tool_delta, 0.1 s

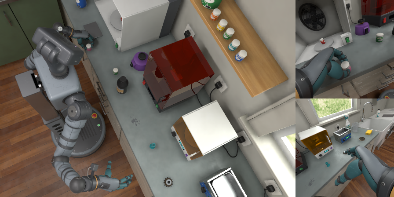R 33 1221 85, 39 71 59, 84 -1 -54, 96, tips 15 -12 123, 21 106 124, 4 106 125, -13 107 122, -28 104 102. L -189 1452 864, 32 91 -26, -88 19 -43, 25, tips 15 -26 124, 24 -66 125, 7 -67 126, -10 -40 62, -21 -40 56. Camera 2347, 12 93 34, 99 -13 0

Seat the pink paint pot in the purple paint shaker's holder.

R500500500500500500500t500500500 L500500500500500500485t501489497i499504499m500507498r500500497l500500498
